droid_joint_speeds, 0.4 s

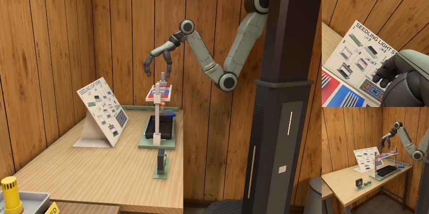R joints -72 14 133 -6 -108 6, 228 466 321, 1 4 -100, 46 89 4, 73, tips 20 10 149, 27 102 150, 5 102 150, -17 103 146. Torso joints 769. Base. Camera -894 966 489, 88 -40 -27, -41 -91 1

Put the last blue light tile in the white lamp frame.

[0.61, -0.05, 0.10, 0.39, 0.13, -0.51, 0.36, 0.000, 0.000, 0.000, 0.000, 0.000, 0.000, 0.000, 0.000, 0.000, 0.000, 0.000, 0.000, 0.000, 0.000, 0.000, 0.000]
